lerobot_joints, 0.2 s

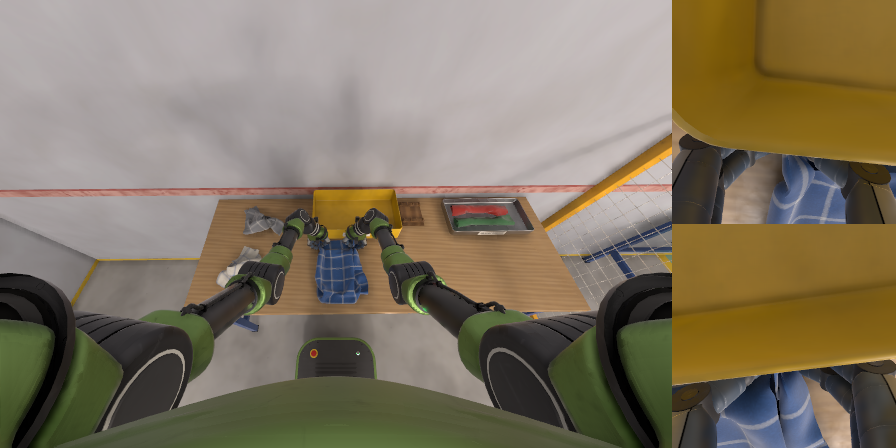R joints -7 26 42 43 -67 82, 581 -89 17, 0 -1 -100, -3 -100 1, 19, tips 0 -19 145, 12 16 146, -12 18 146. L joints -8 26 41 43 -66 82, 580 81 16, 0 2 -100, 3 -100 -2, 5, tips 0 11 144, 12 -11 145, -12 -12 146. Torso joints 837. Base. Head 0 58. Camera 104 0 978, 53 0 -85, 0 -100 0
{"right_j1.pos": -7.4, "right_j2.pos": 25.9, "right_j3.pos": 41.7, "right_j4.pos": 42.8, "right_j5.pos": -66.9, "right_j6.pos": 81.8, "right_grip.pos": 15, "right_thumb_x.pos": 0.0, "right_thumb_y.pos": -18.7, "right_thumb_z.pos": 145.0, "right_index_x.pos": 11.5, "right_index_y.pos": 16.0, "right_index_z.pos": 145.6, "right_middle_x.pos": -11.5, "right_middle_y.pos": 18.3, "right_middle_z.pos": 146.5, "left_j1.pos": -8.4, "left_j2.pos": 26.0, "left_j3.pos": 41.3, "left_j4.pos": 42.8, "left_j5.pos": -65.9, "left_j6.pos": 82.4, "left_grip.pos": 4, "left_thumb_x.pos": 0.0, "left_thumb_y.pos": 11.0, "left_thumb_z.pos": 143.7, "left_index_x.pos": 11.5, "left_index_y.pos": -11.4, "left_index_z.pos": 145.3, "left_middle_x.pos": -11.5, "left_middle_y.pos": -11.8, "left_middle_z.pos": 145.8, "t1.pos": 836.8, "forward.pos": 0.0, "left.pos": 0.0, "turn_left.pos": 0.0, "pan.pos": 0.0, "tilt.pos": 58.1}

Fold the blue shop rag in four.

{"right_j1.pos": -7.0, "right_j2.pos": 26.2, "right_j3.pos": 40.8, "right_j4.pos": 42.7, "right_j5.pos": -66.7, "right_j6.pos": 81.4, "right_grip.pos": 30, "right_thumb_x.pos": 0.0, "right_thumb_y.pos": -30.1, "right_thumb_z.pos": 145.9, "right_index_x.pos": 11.5, "right_index_y.pos": 29.4, "right_index_z.pos": 147.0, "right_middle_x.pos": -11.5, "right_middle_y.pos": 22.8, "right_middle_z.pos": 146.2, "left_j1.pos": -8.1, "left_j2.pos": 26.2, "left_j3.pos": 40.8, "left_j4.pos": 42.7, "left_j5.pos": -66.0, "left_j6.pos": 82.1, "left_grip.pos": 18, "left_thumb_x.pos": 0.0, "left_thumb_y.pos": 22.5, "left_thumb_z.pos": 146.2, "left_index_x.pos": 11.5, "left_index_y.pos": -18.9, "left_index_z.pos": 146.8, "left_middle_x.pos": -11.5, "left_middle_y.pos": -17.9, "left_middle_z.pos": 147.2, "t1.pos": 836.5, "forward.pos": 0.0, "left.pos": -0.1, "turn_left.pos": 0.0, "pan.pos": -0.1, "tilt.pos": 58.1}
